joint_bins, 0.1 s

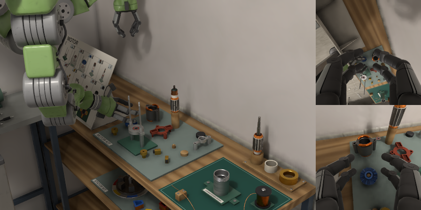R joints -57 -11 42 48 96 78 -22, 501 74 69, 85 -18 -50, -20 -98 0, 56, tips 18 -36 147, 18 36 147, -18 37 147, -18 -36 147. L joints 3 25 75 14 117 151 -91, 606 226 338, 0 0 -100, 91 -42 0, 21, tips 18 19 147, 18 -18 146, -18 -18 147, -18 18 147. Torso joints 799. Base. Camera -329 -1300 927, 51 73 -46, 81 -59 -5

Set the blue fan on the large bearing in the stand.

128 128 128 128 128 128 128 114 128 128 128 128 128 128 128 128 128 128 128 128 128 128 128 128 128 128 128 43 128 128 128 128 128 128 128 128 128 128 128 128 128 128 128 128
